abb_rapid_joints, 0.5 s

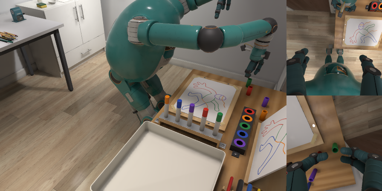R joints 122 38 -81 75 99 -88 -12, 573 -18 868, -1 0 -100, 26 97 0, 27, tips 0 -23 130, 12 22 131, -12 22 131. L joints 140 45 -53 97 -58 115 6, 371 23 1128, 0 0 -100, 0 -100 0, 126, tips 0 75 145, 12 -74 147, -12 -74 147. Torso joints 362. Base. Camera 594 -1041 1424, -42 68 -60, 86 51 -1
T_ROB_R: MoveAbsJ [122.2,38.4,-80.7,74.6,98.9,-88.4,-12.4], vmax, fine, tool0;
T_ROB_R: g_MoveTo 27.2;
T_ROB_R: Set_thumb [0.0,-22.7,129.7];
T_ROB_R: Set_index [11.5,21.6,130.9];
T_ROB_R: Set_middle [-11.5,21.5,131.2];
T_ROB_L: MoveAbsJ [140.1,45.3,-53.4,97.1,-58.2,115.3,5.7], vmax, fine, tool0;
T_ROB_L: g_MoveTo 126.1;
T_ROB_L: Set_thumb [0.0,75.1,145.4];
T_ROB_L: Set_index [11.5,-74.0,146.6];
T_ROB_L: Set_middle [-11.5,-74.0,146.6];
Set_torso [361.9];
Set_base [0.0,0.0,0.0];

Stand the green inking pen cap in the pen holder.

T_ROB_R: MoveAbsJ [119.4,37.3,-81.4,74.2,96.6,-86.0,-12.4], vmax, fine, tool0;
T_ROB_R: g_MoveTo 18.2;
T_ROB_R: Set_thumb [0.0,-17.2,129.7];
T_ROB_R: Set_index [11.5,16.7,130.9];
T_ROB_R: Set_middle [-11.5,16.5,131.2];
